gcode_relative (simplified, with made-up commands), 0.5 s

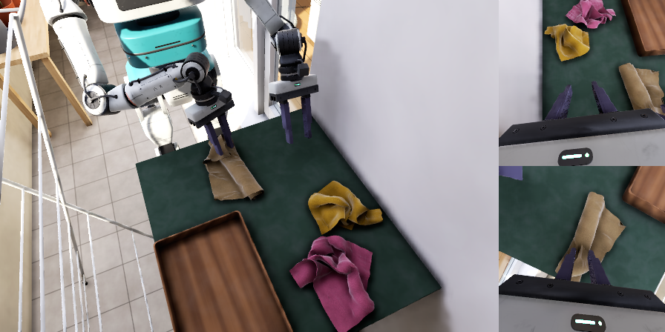R 477 53 62, 28 9 -96, 33 -94 0, 30. L 559 260 102, 53 -7 -84, 2 -100 9, 50. Base. Camera 1050 -75 784, -54 19 -82, 38 92 -3

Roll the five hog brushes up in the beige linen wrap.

T1 G91 G1 X-4.0 Y2.6 Z13.8 A0.0 B0.0 C0.0 S34.0
